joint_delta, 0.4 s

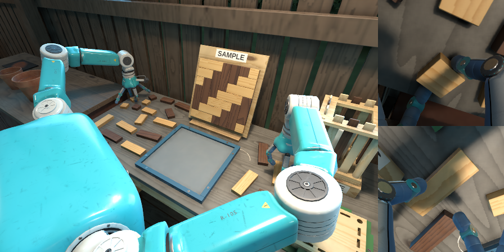R joints 100 48 -81 66 102 -91 -82, 595 -232 60, 0 0 -100, -50 86 0, 43, tips 0 -28 123, 96 0 108, 0 28 123, -96 0 108. L joints 105 99 -112 92 -71 75 -83, 429 554 18, 0 -1 -100, -1 -100 1, 33, tips 0 23 123, 94 0 111, 0 -23 123, -95 0 110. Torso joints 290. Base. Camera 84 -448 588, 45 65 -60, 81 -59 -4

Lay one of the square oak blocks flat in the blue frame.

R499500500500500501500500t500500499i500500500m500500500r500500500 L554499518540495555657485t500495499i496500502m500506498r505500504 T501 B500500500
